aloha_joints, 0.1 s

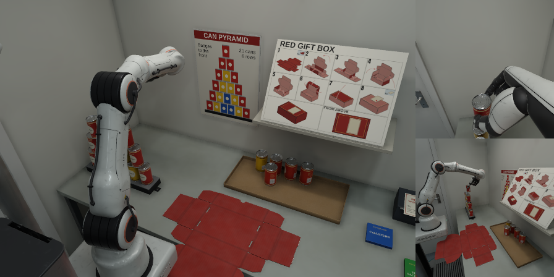R joints -11 23 84 32 100 -87, 527 339 411, -56 41 -72, 42 89 18, 28, tips 22 33 176, 20 101 177, 9 64 89, -15 61 79, -31 60 72. Torso joints 525. Base. Camera -332 -517 1011, 72 38 -58, 42 -90 -6
[-0.193, 0.401, 1.464, 0.552, 1.751, -1.525, 0.21, 0.022, 0.033, 0.176, 0.020, 0.101, 0.177, 0.009, 0.064, 0.089, -0.015, 0.061, 0.079, -0.031, 0.060, 0.072, 0.525, 0.000, 0.000, 0.000]

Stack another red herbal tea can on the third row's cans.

[-0.307, 0.514, 1.306, 0.544, 1.791, -1.511, 0.10, 0.025, 0.064, 0.167, 0.025, 0.071, 0.169, 0.009, 0.064, 0.089, -0.014, 0.060, 0.080, -0.031, 0.060, 0.072, 0.525, 0.000, 0.000, 0.000]
